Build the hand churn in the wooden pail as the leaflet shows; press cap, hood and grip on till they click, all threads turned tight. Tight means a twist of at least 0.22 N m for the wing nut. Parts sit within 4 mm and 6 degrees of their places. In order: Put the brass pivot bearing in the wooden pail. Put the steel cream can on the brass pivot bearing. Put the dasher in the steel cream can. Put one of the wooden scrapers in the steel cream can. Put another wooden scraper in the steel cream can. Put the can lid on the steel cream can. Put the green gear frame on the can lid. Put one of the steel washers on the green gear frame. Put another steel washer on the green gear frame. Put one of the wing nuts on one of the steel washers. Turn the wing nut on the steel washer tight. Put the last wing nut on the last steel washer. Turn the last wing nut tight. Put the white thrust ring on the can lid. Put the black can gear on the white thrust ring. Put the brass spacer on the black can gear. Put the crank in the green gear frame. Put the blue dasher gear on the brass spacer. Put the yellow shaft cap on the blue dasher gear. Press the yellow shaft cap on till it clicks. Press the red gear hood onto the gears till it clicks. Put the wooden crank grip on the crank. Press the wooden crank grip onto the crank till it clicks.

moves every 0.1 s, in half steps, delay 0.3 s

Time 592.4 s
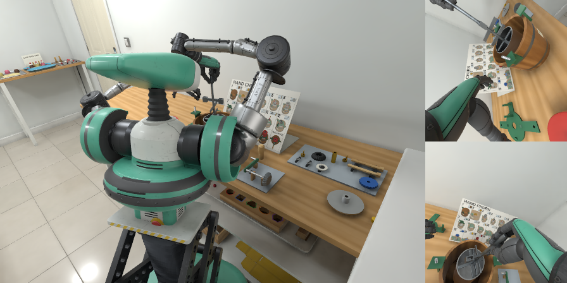C531 R490575496503596526587484547000t515541623i525555626m506548623r490543556l478542551e540541429 L453612550516589542407499537096t515526615i521381616m504380617r487380613l473386595e364588488

R499528517482520502500e461494517
R497528518481520503500e462500522
R497530518483518503500e463500521
R499542513488514503500e476504518
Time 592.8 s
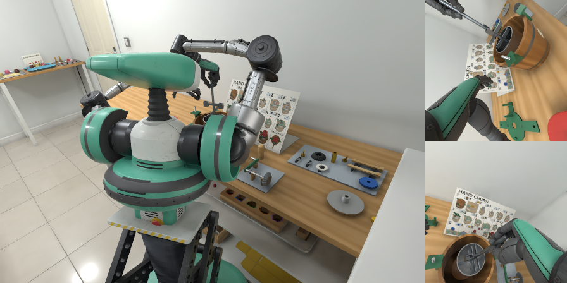C531 R490582499504599514592491538000t514541623i525555626m506548623r490543556l478542551e534541433 L453612550516589542407499537096t515526615i521381616m504380617r487380613l473386595e364588488

R500554507492508503500e490512518
R501564502496504500500
R500566500
R500560500
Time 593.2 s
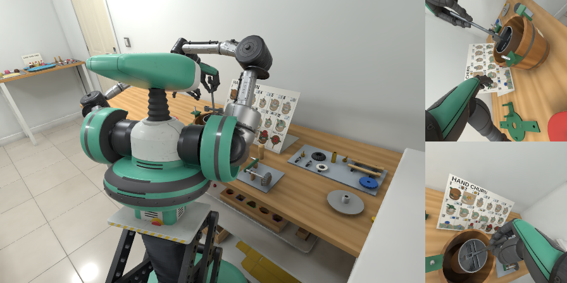C531 R489588502503600503596496528000t514541623i525555626m506548623r490543556l478542551e527541437 L453612550516589542407499537096t515526615i521381616m504380617r487380613l473386595e364588488

R500550500
R499536498
R501524497i498494498
R499510498t501504499i498497498m500502500r500499502l500499501
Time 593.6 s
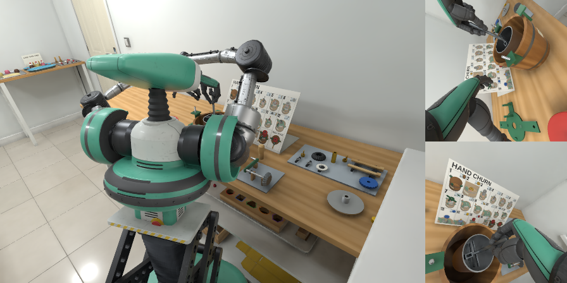C531 R489601502503600500597498525000t514541623i525555626m506548623r490543556l478542551e528545441 L453612550516589542407499537096t515526615i521381616m504380617r487380613l473386595e364588488

R500502500t501496501i499502500m501508502r500499504l501498505
Rt501491502i499506500m501512502r500498508l501498507
Rt500490502m501512502r500499505l501498506
Rt500494501i499503499m501511502l500499504
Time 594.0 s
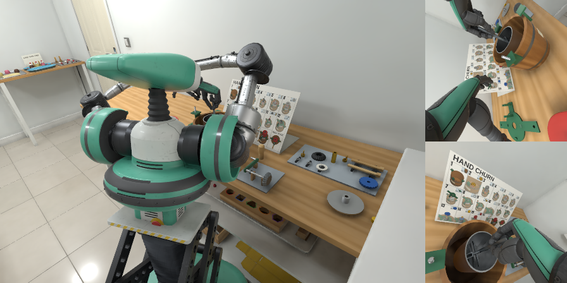C531 R489608502503600500597498525000t514542623i525555626m506548623r490543556l478542551e529547442 L453612550516589542407499537096t515526615i521381616m504380617r487380613l473386595e364588488

Ri498500499m501509502r500500502
Rm501508502
R500502500i498497499m501507502r500500502
R500508500i498495499r500500502
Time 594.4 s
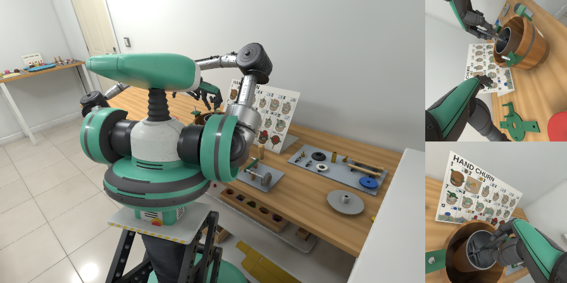C531 R489608502503600500597498525014t515533625i525564626m506558624r490541563l479539558e529547443 L453612550516589542407499537096t515526615i521381616m504380617r487380613l473386595e364588488

R500516500i498494499
R502520499i498494499e498500501
R500516500t500496500i500502500m500502500
R499510498t500492499i501509500m499504499
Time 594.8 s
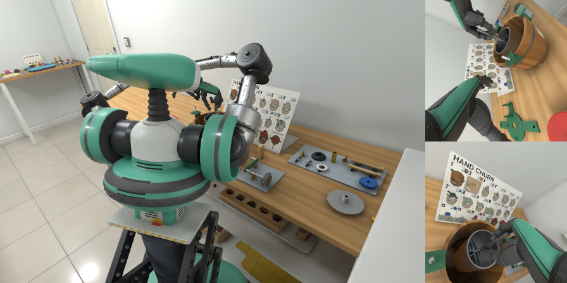C531 R489608502503600500597497525016t515532625i524565626m506562624r490541565l478539559e529547443 L453612550516589542407499537096t515526615i521381616m504380617r487380613l473386595e364588488

R499508498t500493499m499503499
Rt500495500
hold
hold
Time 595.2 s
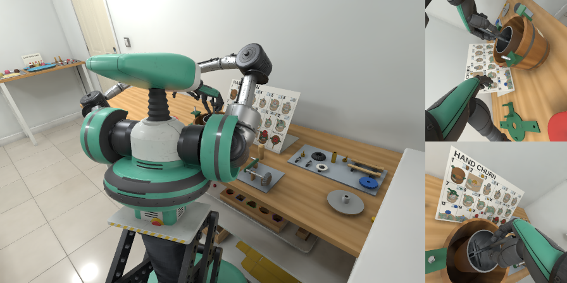C531 R489612502503600500597498525022t515529624i523564625m507568626r490541566l478539559e529548443 L453612550516589542407499537096t515526615i521381616m504380617r487380613l473386595e364588488

hold
R499476498
R502452499
R502428499
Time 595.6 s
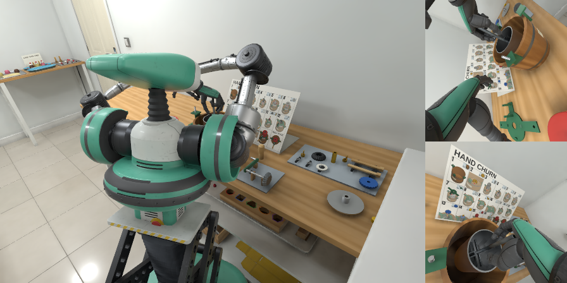C531 R489612502502600500597498525031t515524624i524569625m506570625r490541566l478539559e529548443 L453612550516589542407499537096t515526615i521381616m504380617r487380613l473386595e364588488

R500418500
R499416498
R508420497e493476478
R537438491500496500500e522480467
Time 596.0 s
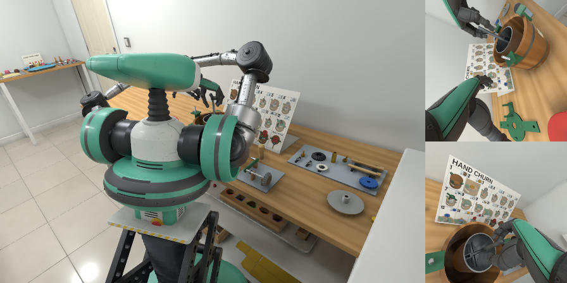C531 R489602502502600500597498525031t515524624i524569625m506570625r490541566l478539559e529546441 L453612550516589542407499537096t515526615i521381616m504380617r487380613l473386595e364588488

R573458485500492500500e555488456
R607480478501486502500e587502443
R626498475501482502500e604516432
R633510475503480501500e608532424
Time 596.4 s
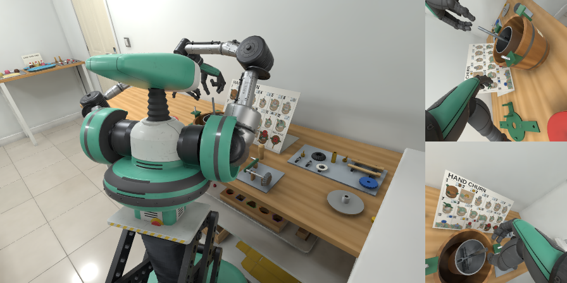C531 R492589502503600500597498526031t515524624i524569625m506570625r490541566l478539559e529541437 L453612550516589542407500537096t515526615i521381616m504380617r487380613l473386595e364588488

R633516475503476501500e602542419
R632522476501474502500e596554416
R630524477501474502500e586562415
R631528479501476502500e574570418
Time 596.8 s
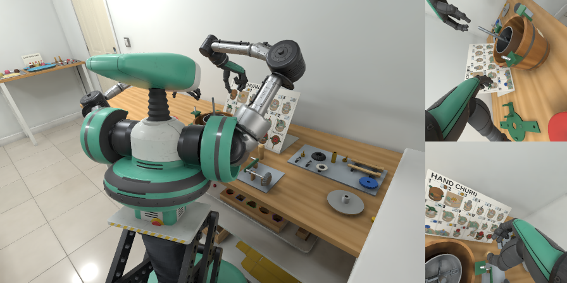C531 R516587497501600501593499537031t515524624i524569625m506570625r490541566l478539559e549544424 L453612550516589542407500537096t515526615i521381616m504380617r487380613l473386595e364588488

R629530480501478502500e566584425
R625530480500480500500
R614526482502484499500
R586520486502490499500
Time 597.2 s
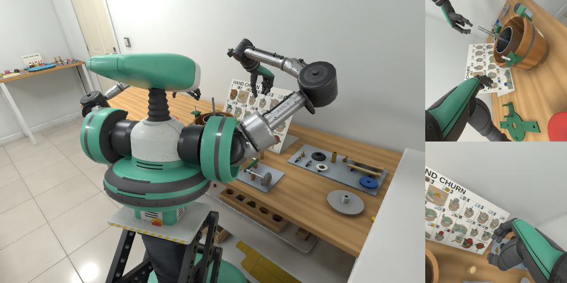C531 R545593493499600502584500555031t515524624i524569625m506570625r490541566l478539559e567557406 L453612550516589542407500537096t515526615i521381616m504380617r487380613l473386595e364588488

R558512491
R528506496
hold
hold
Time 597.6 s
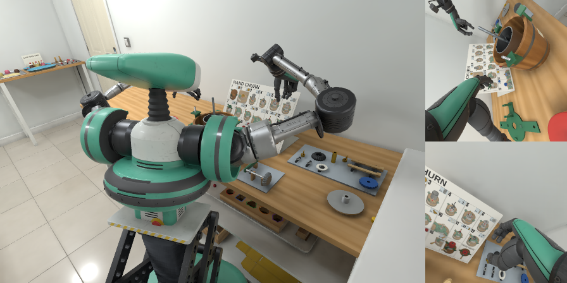C531 R566598489498600502578500563031t515524624i524569625m506570625r490541566l478539559e575571394 L453612550516589542407499537096t515526615i521381616m504380617r487380613l473386595e364588488

hold
hold
hold
hold
hold
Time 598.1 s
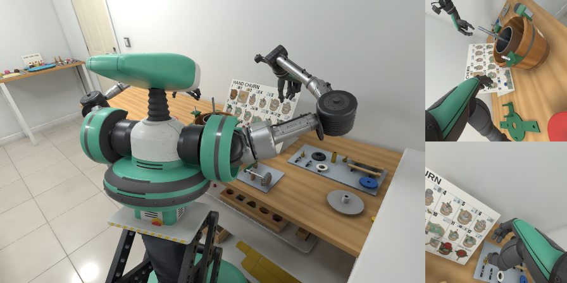C531 R568598489498600502578500563031t515524624i524569625m506570625r490541566l478539559e575572393 L453612550516589542407499537096t515526615i521381616m504380617r487380613l473386595e364588488

hold
Rt500499500i500502501m500499500
Rt500492502i499511503m499492496
Rt500479502i496523502m499481479
Rt500470499i493529498m500476460
Rt500473497i494524496m501484459
Ri495513497m501494476
Rm501498491
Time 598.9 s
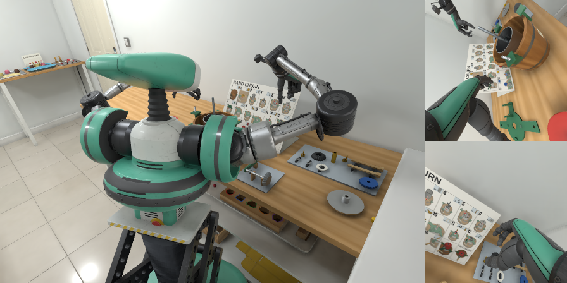C531 R568598489498600502578500563046t515510627i521587628m505554611r490541566l478539559e575572393 L453612550516589542407499537096t515526615i521381616m504380617r487380613l473386595e364588488

Ri499501499m500500495
Ri500501500
hold
B501502496
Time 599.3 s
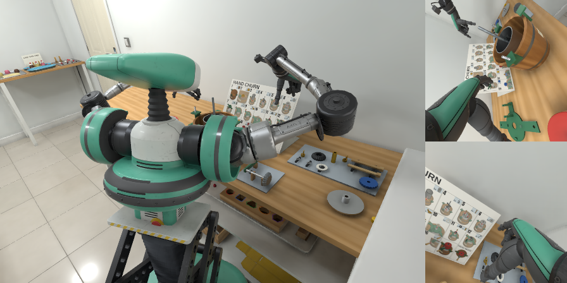C531 R568598489498600502578500563071t515488623i515605624m506543578r490541566l478539559e575572393 L453612550516589542407499537096t515526615i521381616m504380617r487380613l473386595e364588488

B503508484
B506517466
B509525449
B512530438
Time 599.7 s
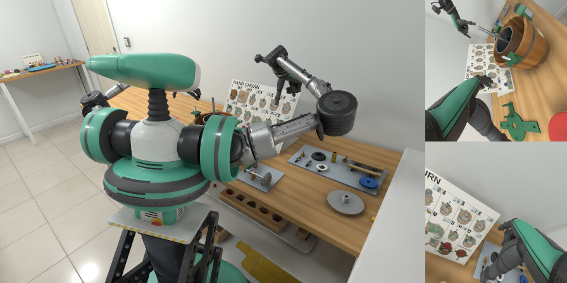C531 R569598489498600502578500562072t515488623i515606624m506543574r490541566l478539559e575572393 L454612550517589542407499538096t515526615i521381616m504380617r487380613l473386595e364588488

B513532434
B512531436
B510526445
B507519461
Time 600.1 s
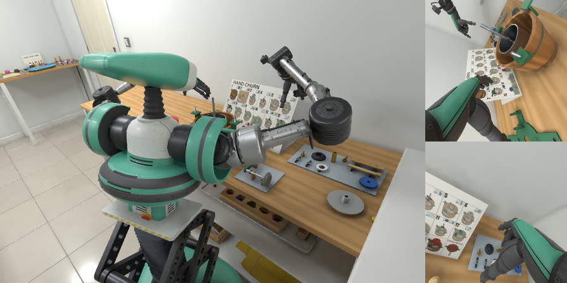C531 R574598477499600503587500550072t515488623i515606624m506543574r490541566l478539559e568572382 L469612555523589539414500551096t515526615i521381616m504380617r487380613l473386595e370588504

B504509480
hold
hold
hold
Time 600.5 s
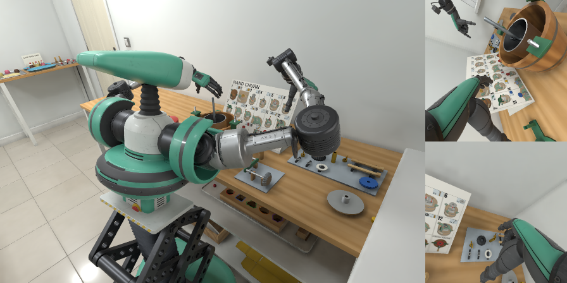C531 R577598465499600503593500538072t515488623i515606624m506543574r490541566l478539559e556572371 L484612557528589535422500562096t515526615i521381616m504380617r487380613l473386595e380588522

hold
hold
hold
R500500500
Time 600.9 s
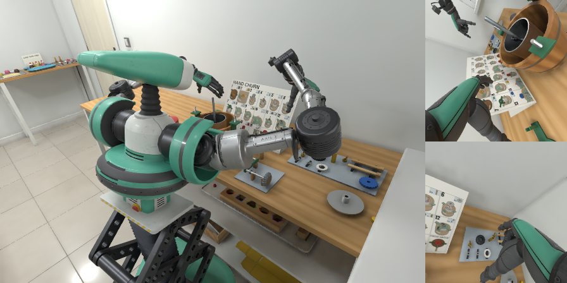C531 R577598464499600503593500537072t515488623i515606624m506543574r490541566l478539559e556572370 L485612556528589535422499563096t515526615i521381616m504380617r487380613l473386595e381588523

hold
hold
hold
R521508496500498500500t500509501i499496501
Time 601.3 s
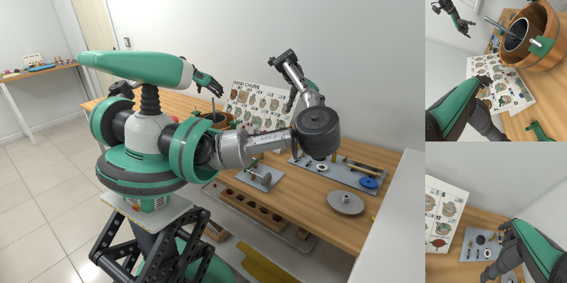C531 R577598465499600503593500537072t515488623i515606624m506543574r490541566l478539559e556572371 L485612557528589535422499563096t515526615i521381616m504380617r487380613l473386595e381588523

R545516493500496500500t500514502i499490502
R577530487501490502500t500515501i500487502
R597536481503486501500t500512500i500486500
R612544474503482501500t500510500i500489500
R616548470502480499500t500512500i500490500
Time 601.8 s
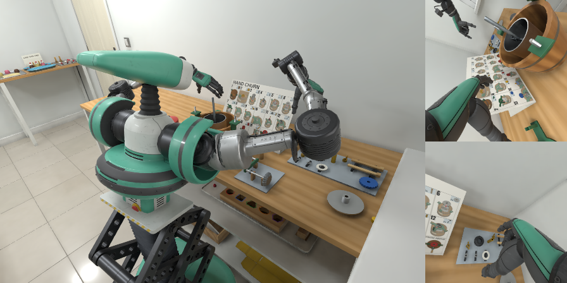C531 R583601464499600503592500539058t515499625i515598625m506543574r490541566l478539559e556574370 L485612557528589535422500563096t515526615i521381616m504380617r487380613l473386595e381588523

R617552464502476499500t500513500i500488500
R615554461503476501500t500511500i500489500e500518493
R610558454503476501500t500509500i500489500e502514499
R605560448503476501500t501504499i501493499e504512507
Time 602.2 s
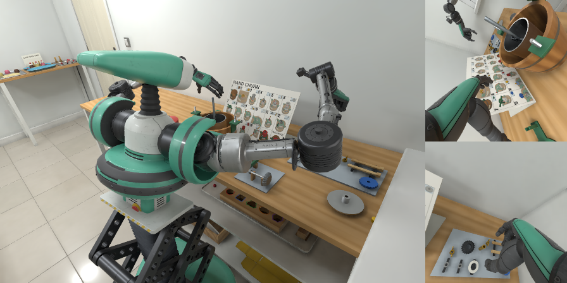C531 R602608460497600503587501549039t515511625i515585626m506543574r490541566l478539559e556580366 L485612556528589535422499563096t515526615i521381616m504380617r487380613l473386595e381588523

R599566443504478500500t502524493i503474492m500500497r500500498l501501499e505512511
R594570439503480498500t500502500i500497500m500501500r500499500l501500501
R585574432502484499500t501515496i502485496m500500499r500500499l500500499
R574578430502486499500t499490503i498511504m500500502r500500501l500500501
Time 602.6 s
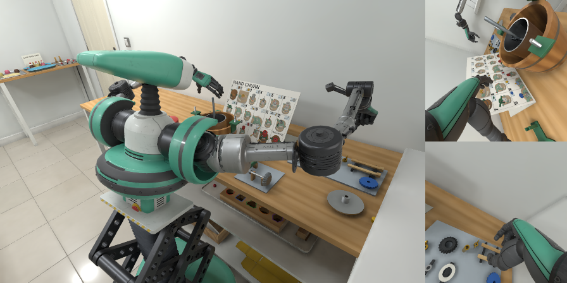C531 R627622450495600504576502565018t515524624i516570625m506543574r490541566l478539559e557583367 L485612556528589535422499563096t515526615i521381616m504380617r487380613l473386595e381588523

R561580435
R547580444i498511502
R527568464
R511552484i500501500
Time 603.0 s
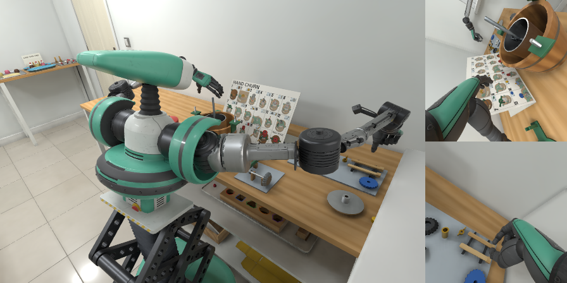C531 R641635438494600504569501573000t516535622i517558623m506543573r490540565l479539559e559586371 L485612556528589535422499563096t515526615i521381616m504380617r487380613l473386595e381588523

R501526497
R499510498
hold
hold
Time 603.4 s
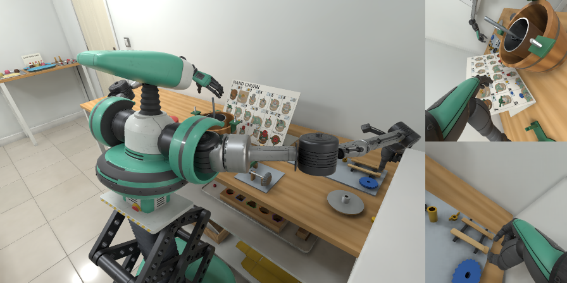C531 R648650430494600505568500573016t515525625i515569625m506543574r490540566l479539560e560591375 L485612556528589535422499563096t515526615i521381616m504380617r487380613l473386595e381588523

R498522501
R498546501498500501500
R498552501
R500538500
R500520500
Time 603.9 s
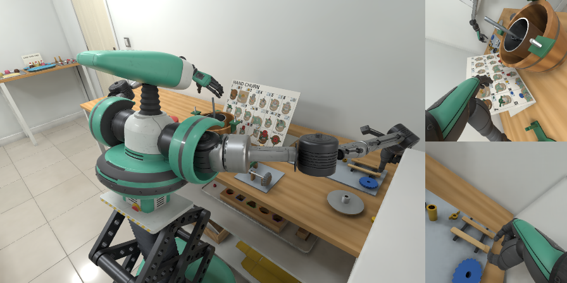C531 R648652430495600505568500573017t515525625i515569626m506543574r490540566l479539560e560592375 L485612556528589535422499563096t515526615i521381616m504380617r487380613l473386595e381588523

hold
hold
Rt500504500i500496500
Rt500506500i500494500
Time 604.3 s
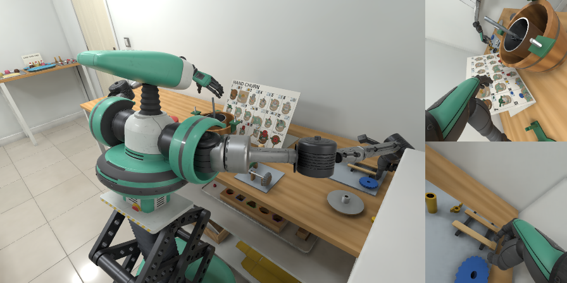C531 R648661430494600504568501573017t515525625i515569626m506543574r490540566l479539560e560596378 L485612556528589535422499563096t515526615i521381616m504380617r487380613l473386595e381588523

Rt500506500i500494500
Rt500505500i500494500
Rt500505500i501494500
Rt500503500
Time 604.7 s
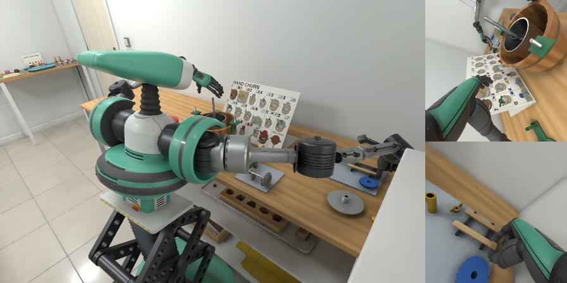C531 R648661430494600504568501573010t515529625i515565626m506543574r490540566l479539560e560596378 L485612556528589535422499563096t515526615i521381616m504380617r487380613l473386595e381588523

Rt501504498i501495498m500500499
Rt501509497i501491497m500500497r500500498l500500498
Rt501513496i501488496r500500497
Ri501489496m500500497l501500497
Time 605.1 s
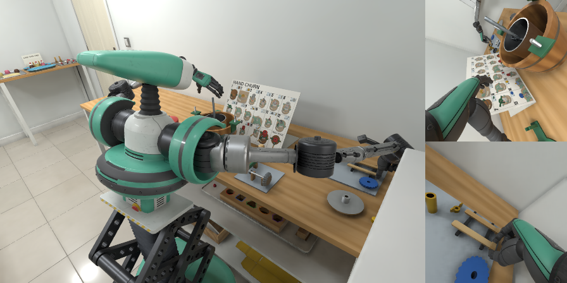C531 R648661430494600504568501573006t515531625i516562626m506543574r490540566l479539560e560596378 L485612556528589535422499563096t515526615i521381616m504380617r487380613l473386595e381588523

Ri502488496m500500497r500500497
Rm500500497r500500497l501501498
Rm500500497r500500497l500500498
R500496500
R500476500m500500497r500500497l500500498
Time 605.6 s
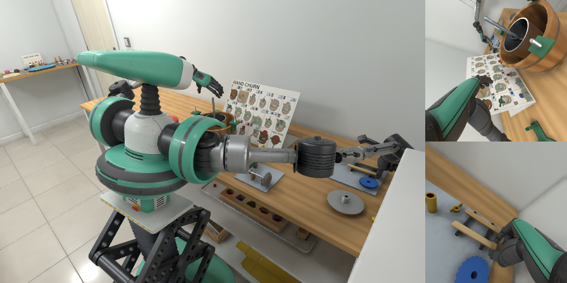C531 R648661430494600504568501573005t515532624i516560625m506544571r490540563l479539557e560596378 L485612556528589535422499563096t515526615i521381616m504380617r487380613l473386595e381588523

R497454502499498498500e499476487
R481432519497494495500i502489496m500500497r500501497l500501498e497464473
R462420541493488493500
R440420562491484489500m500500497l500501498
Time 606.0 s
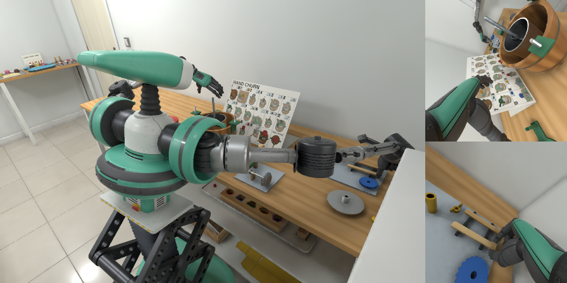C531 R648659430494600504568501573005t515532624i516560625m506544567r490540560l479540554e560595377 L485612556528589535422499563096t515526615i521381616m504380617r487380613l473386595e381588523

R424428574490480488500m500501498r499501499
R414438581488476484500
R411442580488474481500
R405446579488472481500i501489497r500502499l500501499
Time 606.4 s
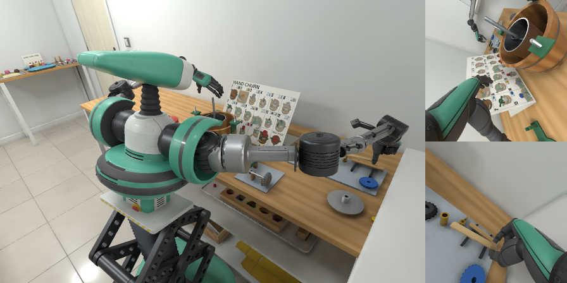C531 R641645437499600500563501578005t515532624i516560625m506544564r491541557l478541552e559588371 L485612556528589535422499563096t515526615i521381616m504380617r487380613l473386595e381588523

R402448576489472479500e499484498
R399450576488470477500e497480507
R398452571490468476500e498478511
R396454568491466475500e501482513
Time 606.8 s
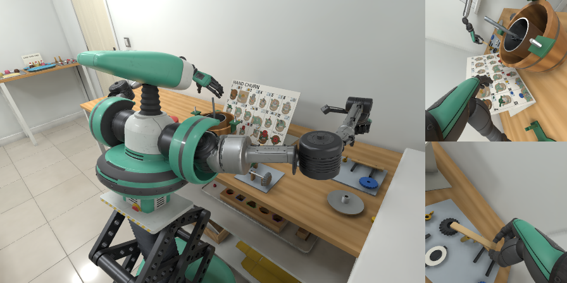C531 R624633453513599493548500588006t515532624i516560625m506545563r490542556l478541551e557586367 L485612557528589535422499563096t515526615i521381616m504380617r487380613l473386595e381588523

R393454567493466474500e501478516
R392452566494466471500
R389454560495464470500
R390456558498464471500
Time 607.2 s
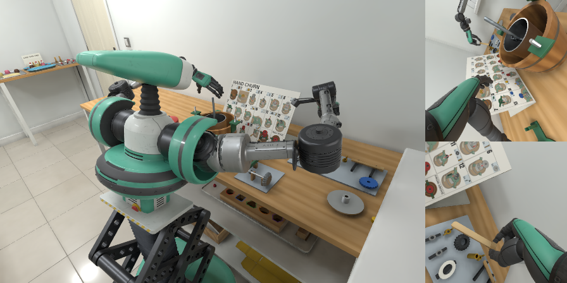C531 R604623467532594490528500596006t515533624i515561626m506545563r490543556l478542550e557582368 L485613556528589535422499563096t515526615i521381616m504380617r487380613l473386595e381588523

R389456556500464469500
R389456553501464468500e498468530
R388456552504462469500e496466531
R389456549507462470500e494466532
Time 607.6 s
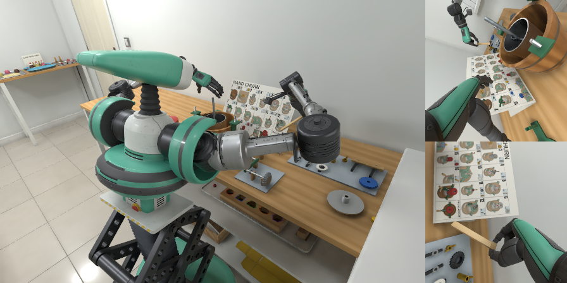C531 R583613480553585498503500600006t515533624i515561626m506545563r490543556l478542550e558577373 L485612556528589535422499563096t515526615i521381616m504380617r487380613l473386595e381588523

R388456547507462470500
R388456544510464470500
R387456543512464471500
R386456541513464473500e488466541
